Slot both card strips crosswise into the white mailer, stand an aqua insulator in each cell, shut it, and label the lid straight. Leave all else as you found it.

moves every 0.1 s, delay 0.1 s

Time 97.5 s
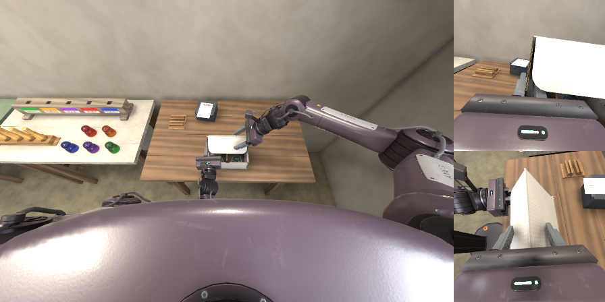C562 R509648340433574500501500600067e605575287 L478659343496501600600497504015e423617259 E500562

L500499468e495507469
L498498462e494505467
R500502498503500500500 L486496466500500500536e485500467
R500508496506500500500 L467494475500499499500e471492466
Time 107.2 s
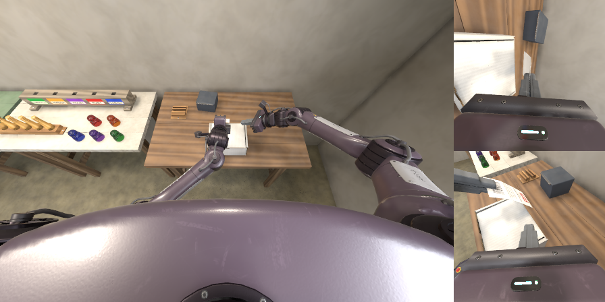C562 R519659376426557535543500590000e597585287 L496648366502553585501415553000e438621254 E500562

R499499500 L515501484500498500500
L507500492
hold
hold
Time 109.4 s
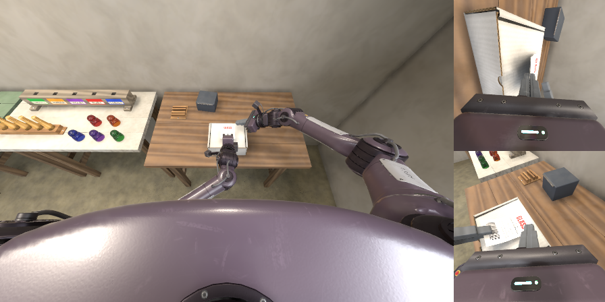C562 R508662377426557535543500590000e589588291 L500665356500553585500415553000e441622248 E500562

R477508501 L500502497
R486509499
R494509499
R498509499
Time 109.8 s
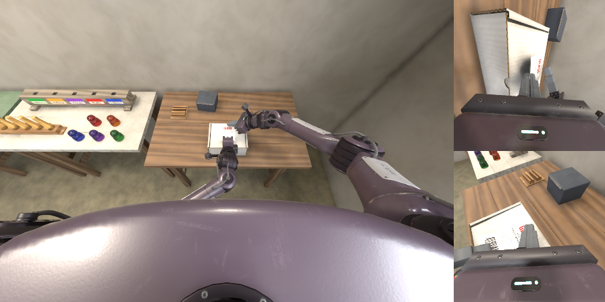C562 R500666378426558535543500590000e582590292 L500667355500553585500415553000e442622247 E500562

R499508498 L500499498500500500512
R500505498
hold
hold
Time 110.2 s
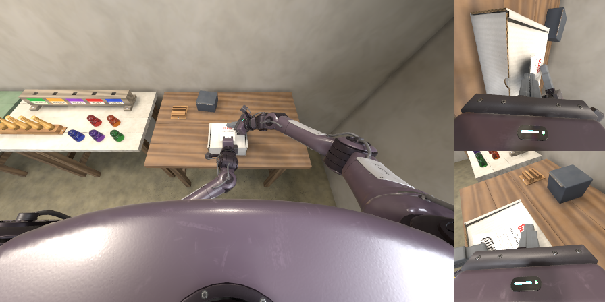C562 R500668378426557536543500590000e581591293 L500667355500553585500415553003e442622248 E500562

hold
L499499500
L499498499
L499493490
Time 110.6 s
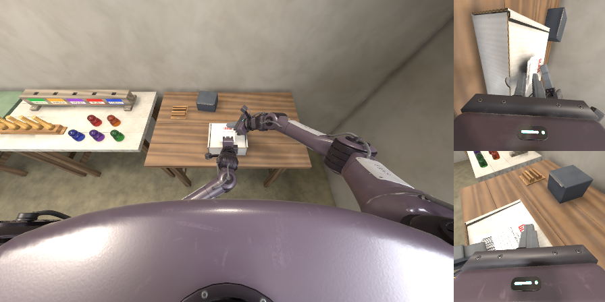C562 R500668378426557536543500590000e581591293 L500667355500553585500415553012e442622248 E500562

R501503497 L497487481500500500540
R501503489 L488483478500500500540
R500503481 L477481480500500500540
R500503477 L465482484500500500540
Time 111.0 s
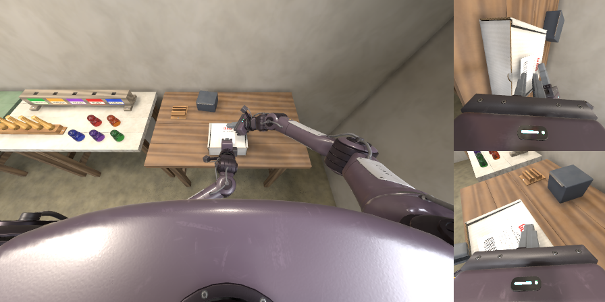C562 R500668376426557536543500590000e584592291 L497661347500553585500415553024e434622242 E500562

R500503477 L457482489500500500540
R500503478 L453482492500500500540
R500503478 L453483492500500500540
R500504477 L455483492500500500540
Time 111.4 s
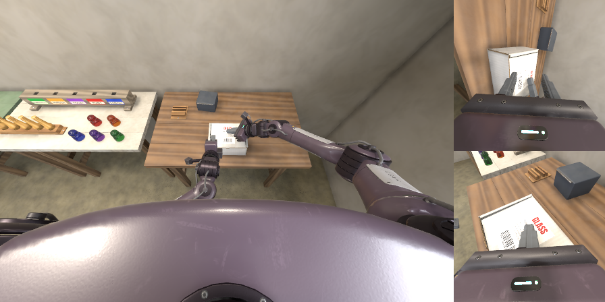C562 R500668367426557536543500590000e591593286 L478653343500553585500415553061e416617235 E500562

R500504476499499499500 L459484492500500500540
R501503476 L468487494501499500528
R501503477 L478491496
R501503477 L489496498500500500500
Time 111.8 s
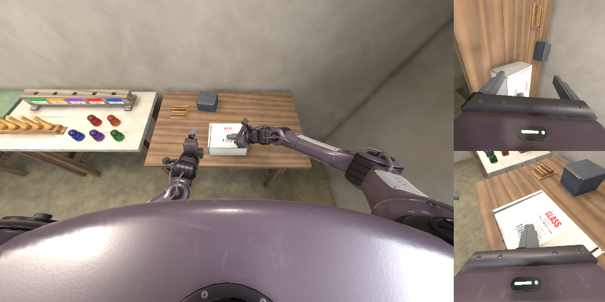C562 R500669358426557535543500590000e596594282 L462647340500553585500415553110e403610230 E500562

R501500478500500500540 L497498499
R502488484500500499540
R505475490499500499540
R519471492500500500540
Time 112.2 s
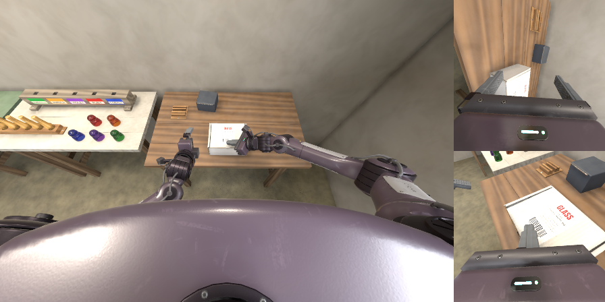C562 R500665350426557535543500590000e602591278 L460646339500553585500415553110e401609229 E500562

R533475489500500500540
R541477488500499500540
R543478489500499501540
R542480489500500501540
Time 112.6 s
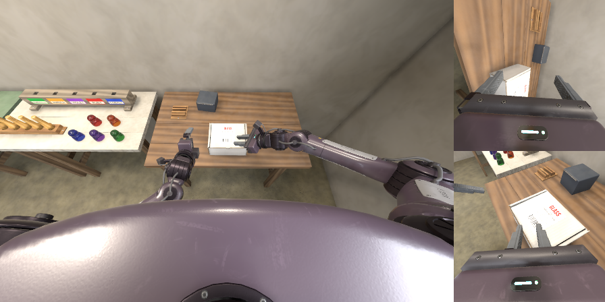C562 R515654346426557535543500590042e615581269 L460646339500553585500415553110e401609230 E500562

R539482489500500500540
R530485492500500500540
R520489494500500500532
R509495496
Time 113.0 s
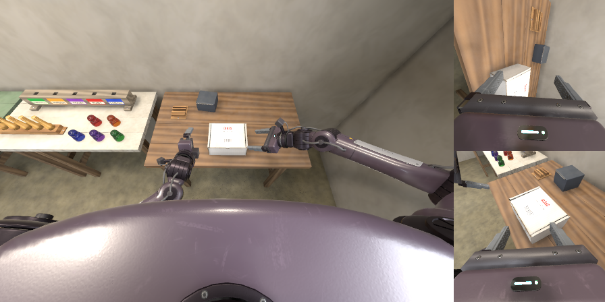C562 R531647343426557535543500590100e622573262 L460646340500553585500415553110e401609230 E500562

hold
hold
hold
R500499499
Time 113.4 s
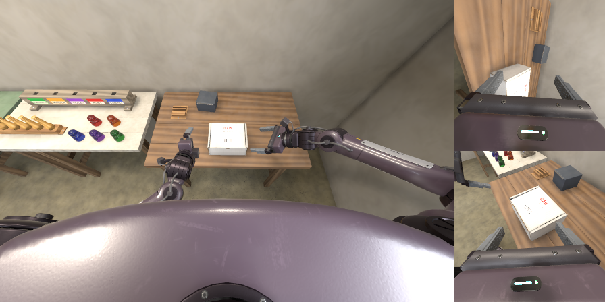C562 R532647342426557535543500590110e623572261 L460646340500553585500415553110e401610230 E500562

hold
hold
hold
hold
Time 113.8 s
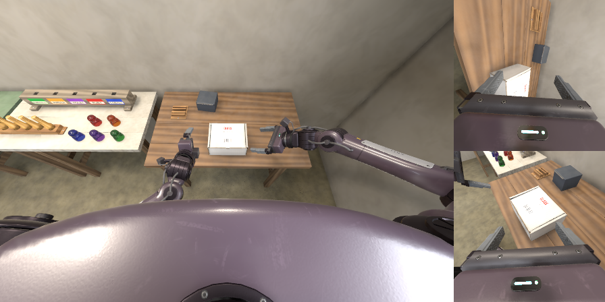C562 R533647342426557535543500590110e623572261 L460646340500553585500415553110e401610230 E500562

hold
hold
hold
hold
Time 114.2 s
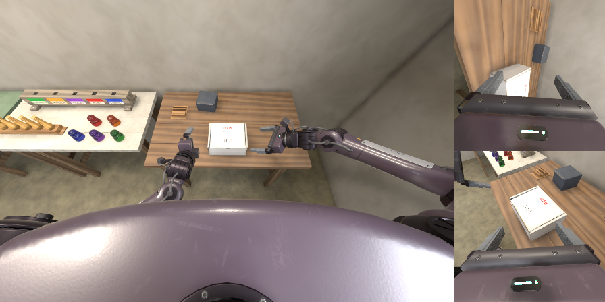C562 R532647342426557535543500590110e623572261 L460646340500553585500415553110e401610230 E500562

hold
hold
hold
hold
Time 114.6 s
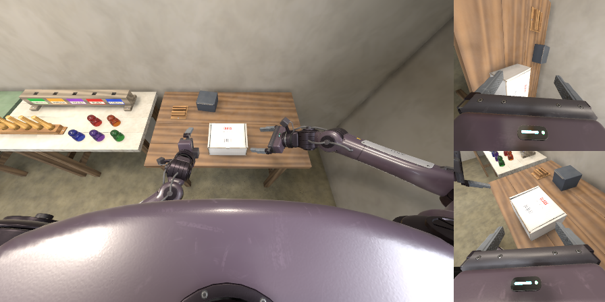C562 R532647342426557535543500590110e623572261 L460646340500553585500415553110e401610230 E500562

done
